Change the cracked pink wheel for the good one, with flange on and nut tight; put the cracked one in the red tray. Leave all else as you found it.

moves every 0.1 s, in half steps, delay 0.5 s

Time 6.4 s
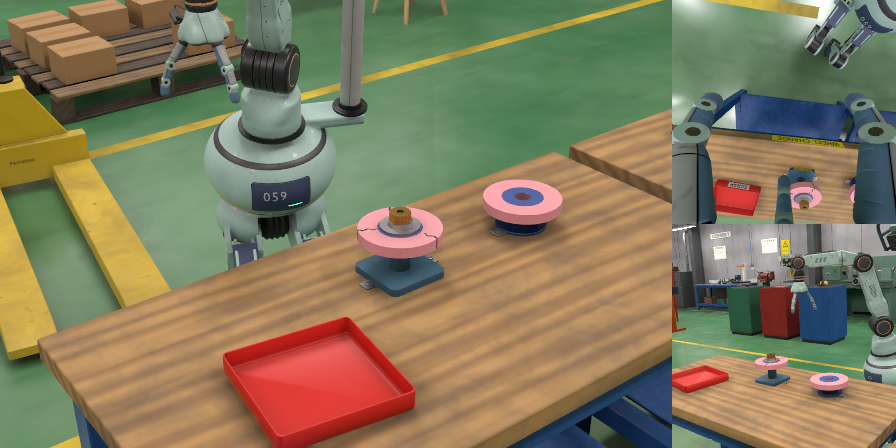C529 R435671698500600499598500522142t500418647i571541647m429541647e458613782

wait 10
B501499501
B505496503
B510492506
B516487510
B521483513
B525480515
B529477518
B533474521
B536471523
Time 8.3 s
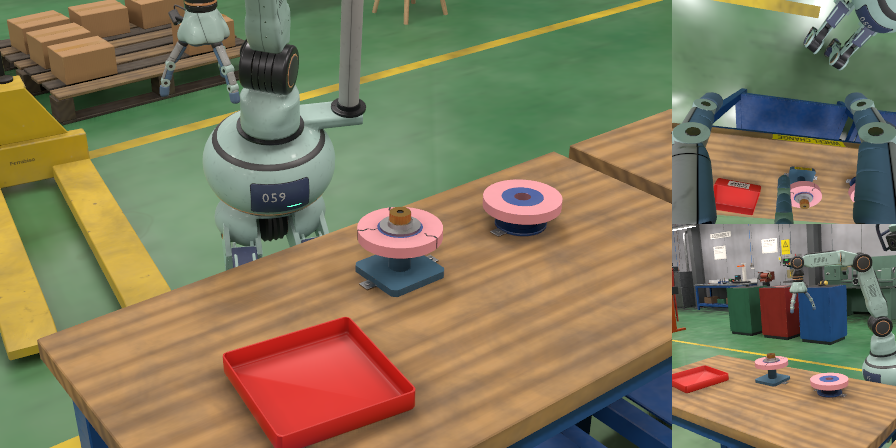C529 R435670696500600499597500523142t500418647i571541647m429541647e457613780

B539468524
B542466526
B543466527
B545464528
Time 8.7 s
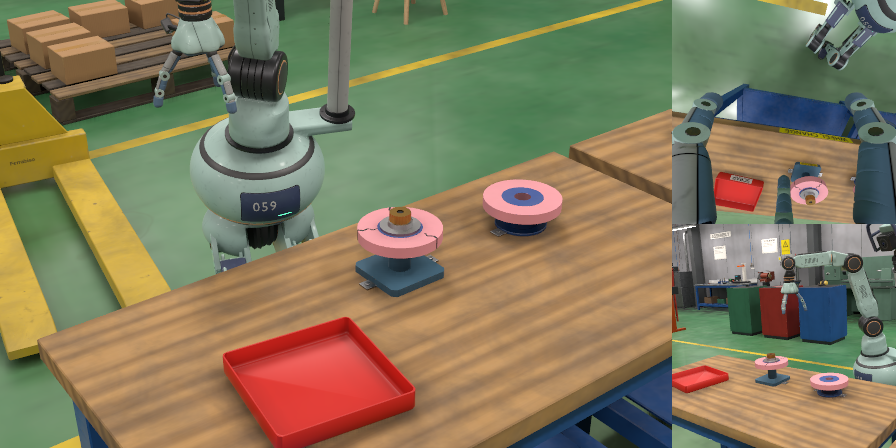C529 R434670682500600499596500527142t500418647i571541647m429541647e452613767

B546464528
B546464528
B546464529
B544466528
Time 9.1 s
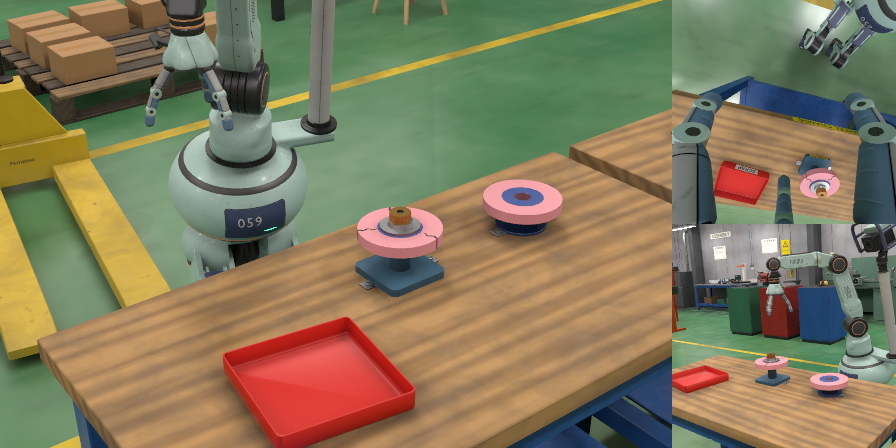C529 R434671661500600499594500534142t500418647i571541647m429541647e445613747

B542467527
B541467525
B538469523
B535472522
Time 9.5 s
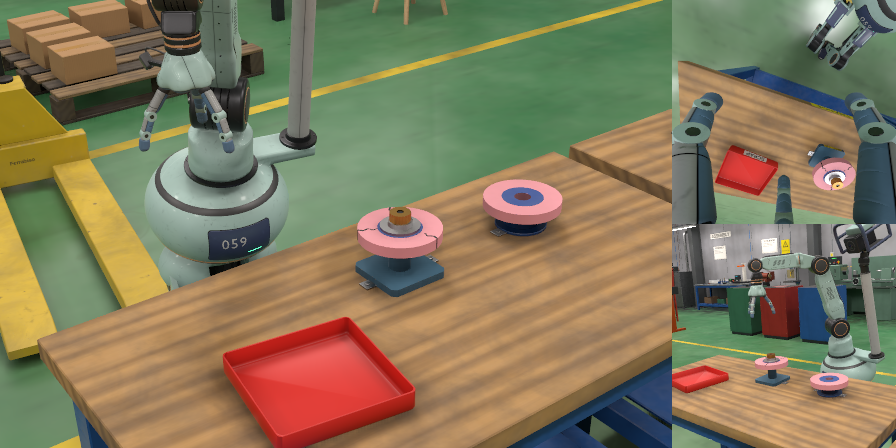C529 R436670636500600499590500543142t500418647i571541647m429541647e440613723

B532475520
B528478517
B523481514
B518485512
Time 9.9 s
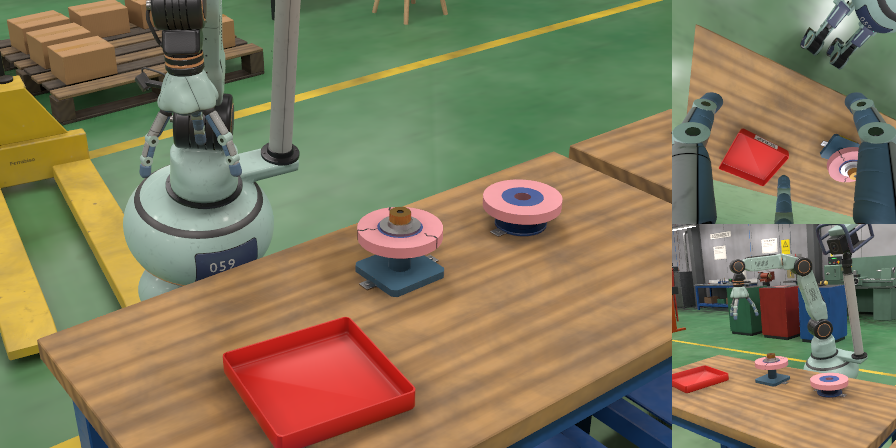C529 R440670612500600499587500550142t500418647i571541647m429541647e436613699

B513489509
B508493505
hold
hold
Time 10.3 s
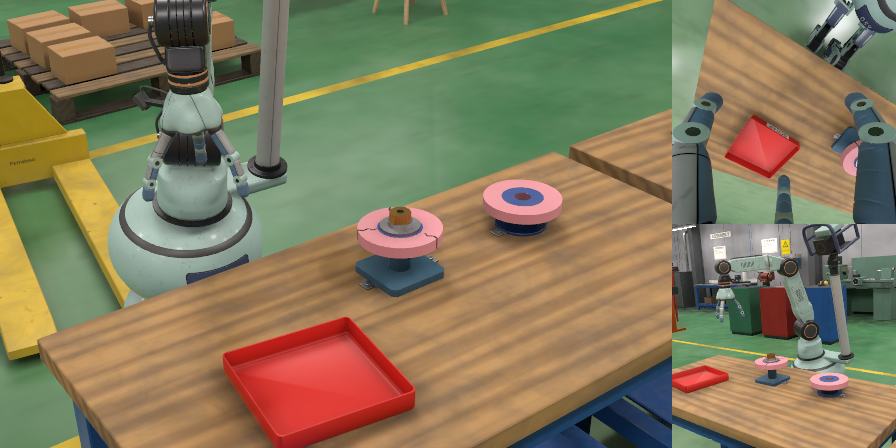C529 R444671594500600500583500555142t500418647i571541647m429541647e435613681

hold
hold
hold
R512504508500504500500t500511500i491495500m509495500
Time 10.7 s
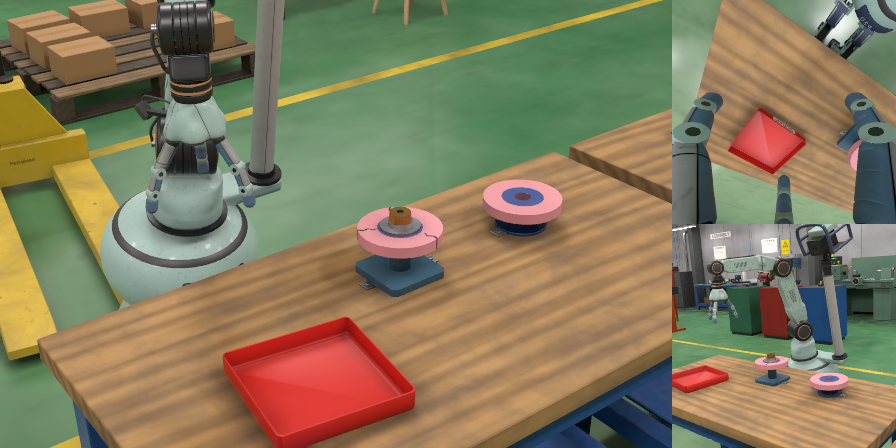C529 R446671587500600500582500558142t500418647i571541647m429541647e435613674

R529508518502510501500t500512500i490494500m510494500
R549512527502518501500t500511500i491495500m509495500
R561516535500524500500t500507499i491495499m509495499
R565516540500530500500t500506500i491495500m509495500
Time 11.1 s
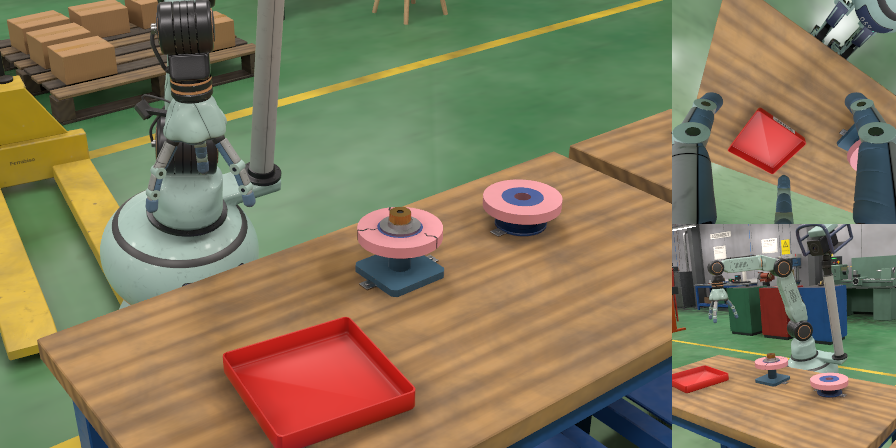C529 R446670587500600499582500557142t500418647i571541647m429541647e435613674

R565518540500534500500t500505500i491495500m509495500
R563518536501536498500t500506500i490494500m510494500
R559516534501536498500t500507500i490494500m510494500
R555514533500534500500t500508500i490494500m510494500
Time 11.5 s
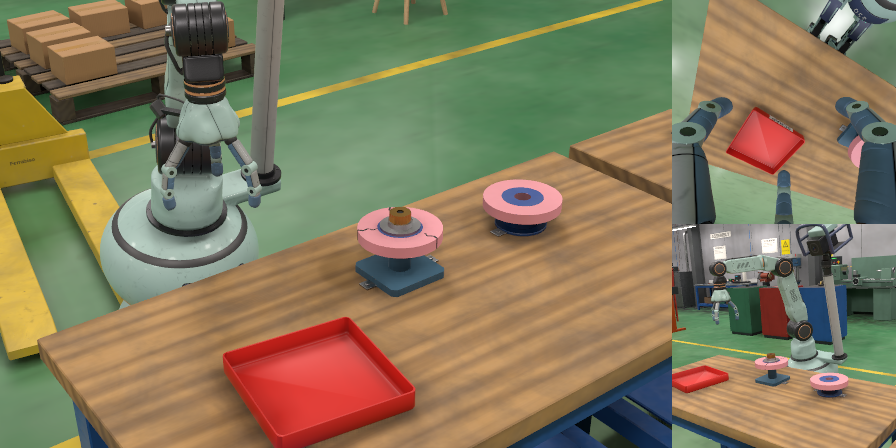C529 R452672591500600500586500551125t500430647i561535647m439535647e435612676

R554514532500534500500t500508500i490494499m510494499
R552514531501536498500t500508500i490494495m510494495
R550514530501536498500t500508500i490494491m510494491
R551514528500534500500t500508500i489494487m511494487
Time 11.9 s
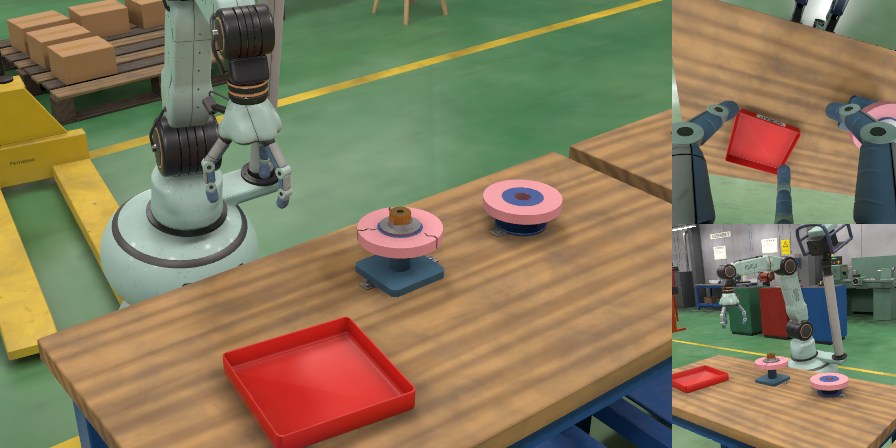C529 R466676599500600500596500528105t500437647i551529647m449529647e435611680

R551514528500534500500t500511495i496498494m504498494
R550514530501536498500t500512491i497498494m504498494
R552514531501536498500t500512489i498499498
R552514531500536500500t500511492i496498498m504498498
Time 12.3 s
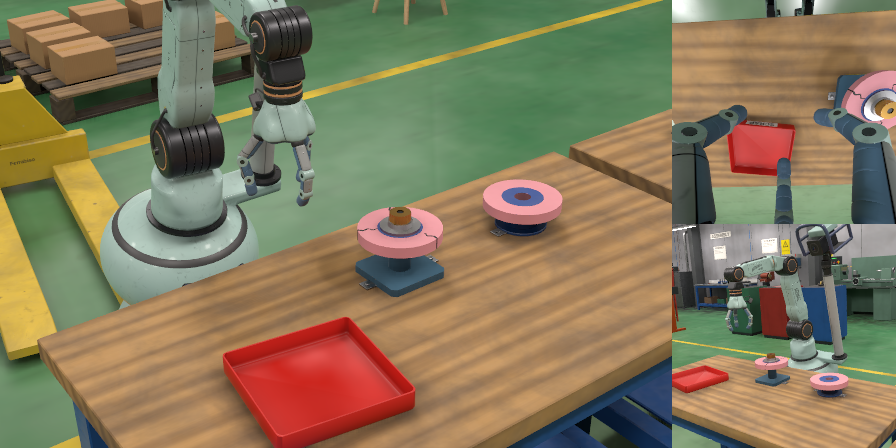C529 R479679606500600500600500501079t500447647i538522645m462522645e435611681

R553514529500536500500t500514496i486492492m513492492
R554514530501534498500t500499500i500500499m500500499
R557516534501534498500t500499498i501500500m499500500
R562518538500536500500t500496497i507504503m493504503
